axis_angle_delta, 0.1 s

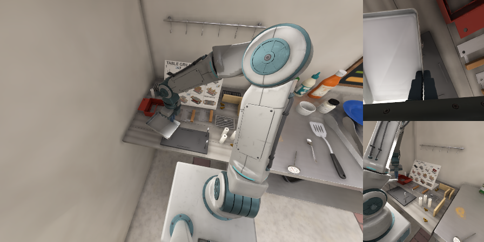R 377 289 163, -1 1 -100, 93 -38 -1, 2. Base. Camera -5 164 717, 56 11 -82, 19 -98 0

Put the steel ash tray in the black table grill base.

position: 0.7 -5.8 -0.3; rotation: 0.00 0.00 1.00 14.0; gripper: 0.0
base: 0.0 0.0 0.0
